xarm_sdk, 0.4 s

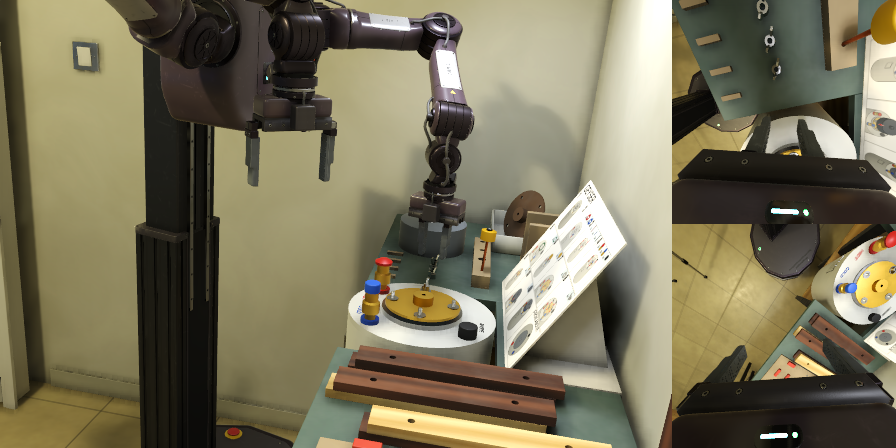R 323 -280 1158, 0 -1 -100, 58 82 -1, 110. L 425 185 913, 1 0 -100, 100 -5 1, 38. Base. Camera 832 -1193 1430, -40 86 -31, 90 44 6
right.set_servo_cartesian([322.7, -279.5, 1158.1, -179.6, 0.3, 144.7])
right.set_gripper_position(850)
left.set_servo_cartesian([425.1, 184.7, 913.1, 179.7, 0.1, 87.0])
left.set_gripper_position(292)
base.move(0.0, 0.0, 0.0)

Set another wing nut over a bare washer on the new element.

right.set_servo_cartesian([322.8, -279.5, 1158.0, -179.7, 0.3, 144.7])
left.set_servo_cartesian([403.0, 281.8, 899.2, 180.1, 0.3, 99.0])
base.move(0.0, -0.1, 0.0)
